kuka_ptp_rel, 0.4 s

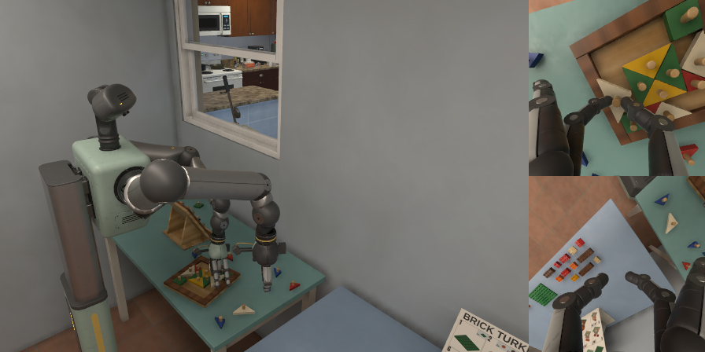R joints 24 124 -36 123 -67 21 50, 299 -543 344, 0 -1 -100, 50 87 -1, 24, tips 0 -21 145, 23 103 129, 0 20 147, -23 103 129. L joints 79 -6 -114 85 -62 1 81, 356 -114 71, -19 -7 -98, 16 98 -10, 10, tips 0 14 145, 23 -94 136, 0 -13 147, -23 -95 136. Torso joints 816. Base. Camera -247 -1267 1091, 55 73 -41, 80 -59 1

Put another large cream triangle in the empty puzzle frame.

R: PTP_REL {A1 0.03, A2 0.00, A3 -0.14, A4 -0.11, A5 0.06, A6 0.01, A7 -0.14}
R: GRIP(24.2)
L: PTP_REL {A1 -1.51, A2 0.31, A3 -0.80, A4 -1.09, A5 1.70, A6 -0.84, A7 -1.32}
L: GRIP(0.0)
